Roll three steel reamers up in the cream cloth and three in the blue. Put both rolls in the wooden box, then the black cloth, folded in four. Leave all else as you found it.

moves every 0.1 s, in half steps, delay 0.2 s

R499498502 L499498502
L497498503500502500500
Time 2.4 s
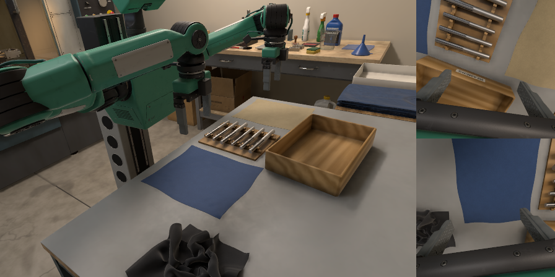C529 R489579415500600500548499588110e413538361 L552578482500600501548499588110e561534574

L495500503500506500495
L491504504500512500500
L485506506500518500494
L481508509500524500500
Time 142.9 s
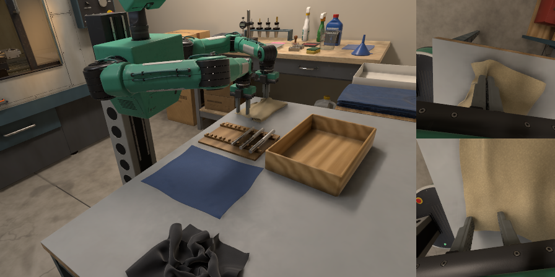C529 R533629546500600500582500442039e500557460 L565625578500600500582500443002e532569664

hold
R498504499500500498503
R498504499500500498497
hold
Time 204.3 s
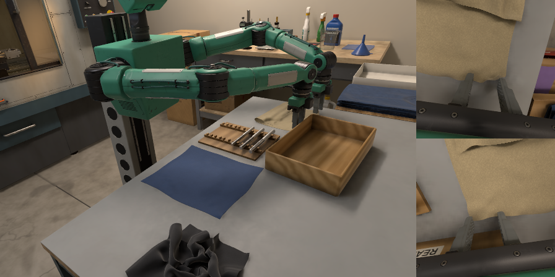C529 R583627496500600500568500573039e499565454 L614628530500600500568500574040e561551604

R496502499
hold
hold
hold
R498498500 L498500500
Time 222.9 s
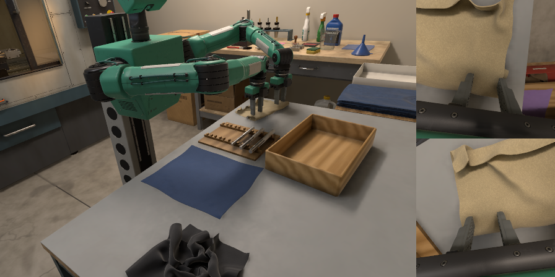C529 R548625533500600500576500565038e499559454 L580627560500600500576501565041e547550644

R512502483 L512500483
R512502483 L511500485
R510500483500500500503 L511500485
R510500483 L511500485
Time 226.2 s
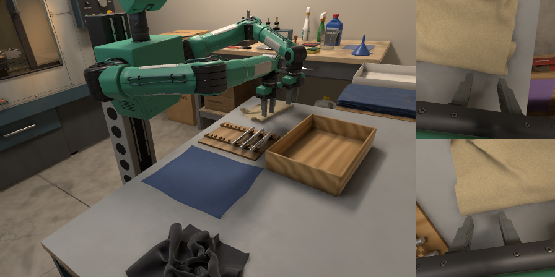C529 R558621522500600500576500565041e497557450 L590622549499600500576500565040e552546633

R477488524 L477486524
R477496524 L477496524
R477500524 L477502524
R480502519 L480502519
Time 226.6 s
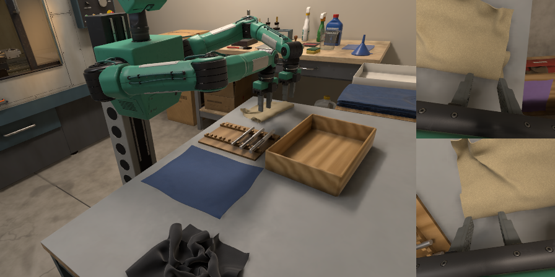C529 R553617528500600500576500565041e498555452 L585619555500600500576500565040e549547639

R486500511 L485500514
R491500506 L491498506
hold
L498498500
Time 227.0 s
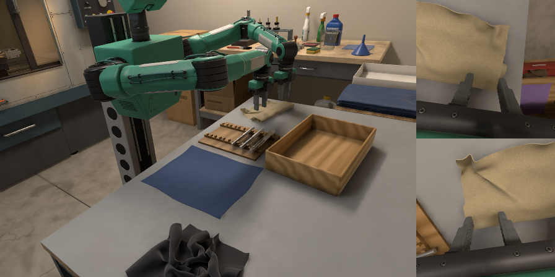C529 R551618531500600500576500565041e498555453 L582620558499600500576501565040e547548643

hold
hold
R496502501 L496500501
R496504501 L494504501
R495510503 L495510503
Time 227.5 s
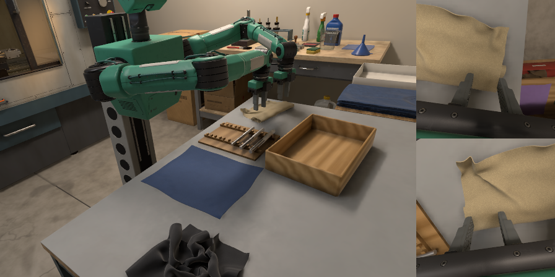C529 R550618531500600500576500565041e498555453 L582620558499600500576501565040e547548643

R493514506 L493514506e500500500
R493516504 L493516504
R493514504 L494514501
R494514501 L496514501
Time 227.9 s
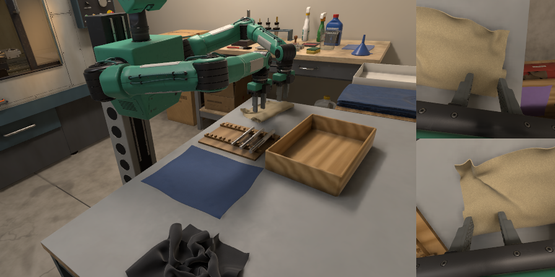C529 R550622532500600500576500565041e498557454 L581623559499600500576501565040e547548644

R496512501 L498510500
R498510499 L498510500
R498510499 L498510499
R498506499 L498506499
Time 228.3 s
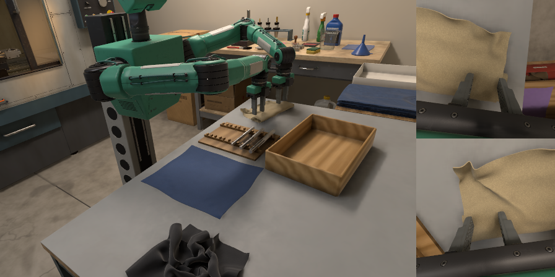C529 R549624532500600500576500565041e499559454 L581626559499600500576501565040e547549644

R498504500 L498502499
R498500500500500500497
R498498499500500500496
R498498499500500500490
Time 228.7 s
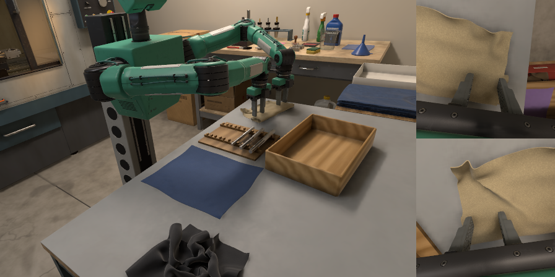C529 R549626532499600500576500565037e499559454 L581627559499600500576501565040e547550643

R498498499500500500503
hold
hold
hold
L498498500
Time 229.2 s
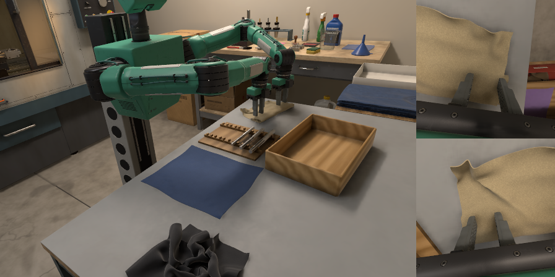C529 R549626532499600500576500565030e499559454 L581627559499600500576501565040e547550643

hold
hold
R500498498 L500498498
R501498496 L501498494
R504500491 L504498491
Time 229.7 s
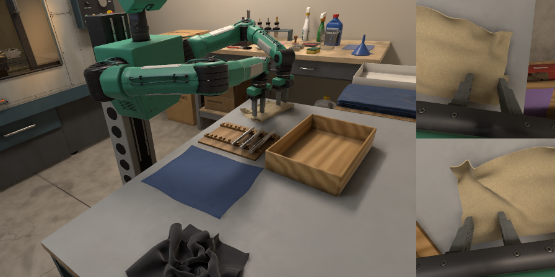C529 R550626532499600500576500565040e499559454 L581627559499600500576501565040e547550643

R507500486 L507496488
R509498486 L509498486
R510500483 L511498485
R510502483 L511500485
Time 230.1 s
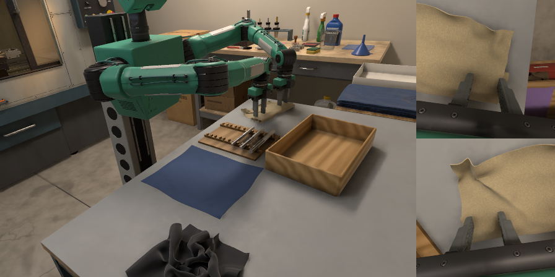C529 R551626530499600500576500565040e498559453 L583627557499600500576501565040e549549641

R510502483 L510502483
R512504483 L511502485
R512504483 L511502485
R510504483 L511502485
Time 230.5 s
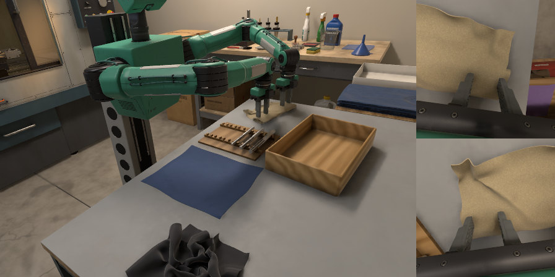C529 R554625527500600500576500565040e498560452 L585627554499600500576501565040e551549637

R508504484 L511502485
R508504484 L509502486e509494477
R508504484 L509502486
R508504484 L511502485
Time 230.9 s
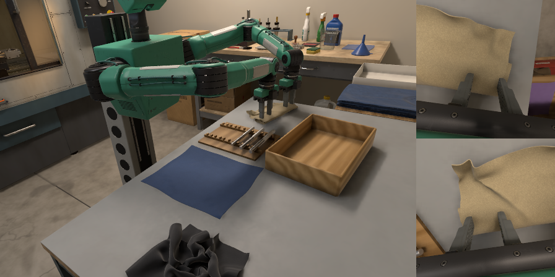C529 R557625524500600501576500565040e498560451 L588627551499600500576501565040e552549634

R509504486 L509502486
R505504488 L506502490
R502504491 L503502495
L501502498
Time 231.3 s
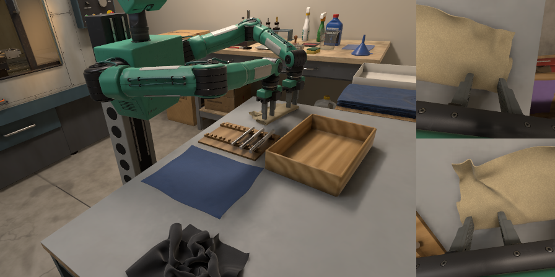C529 R559625521500600501576500565040e498560450 L591627548499600500576501565040e554548630

hold
hold
hold
hold
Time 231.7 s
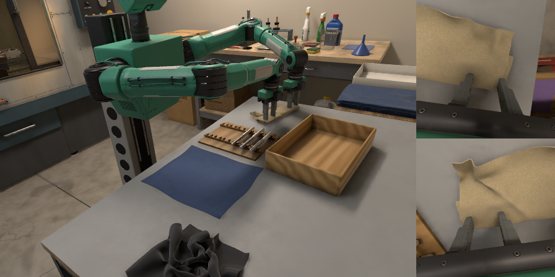C529 R559625520500600501576500565040e498560450 L591627548499600500576501565040e554548630

hold
R498500499 L498498500
R498496499 L498494500
R498488499 L498486499
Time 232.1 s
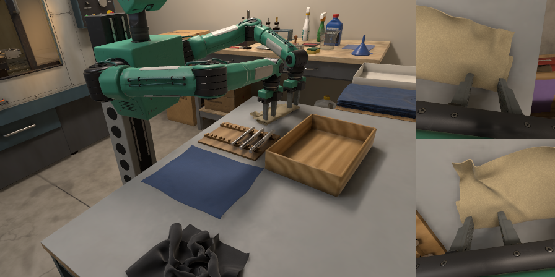C529 R559625520500600501576500565040e498560450 L591627548499600500576501565040e554548630

R498480499 L498478499
R496476501 L496474501
R494474501 L495474503
R493472506 L493474506
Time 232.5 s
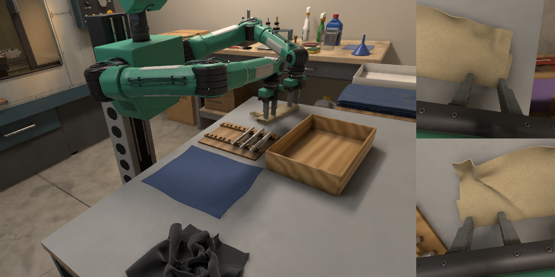C529 R560622520499600500576500565040e497558450 L591623548499600500576501565040e553547631

R492472508 L490472509
R487478513 L486476511
R483482516 L483480514
R481488517 L481488517
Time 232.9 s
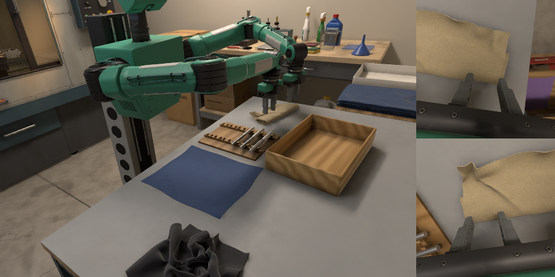C529 R558617522499600500576500565040e497556451 L590618549500600500576500565040e552546633

R481494517 L481494517e492496516
R487498513 L487498513
R492498508 L490498509
R495498503
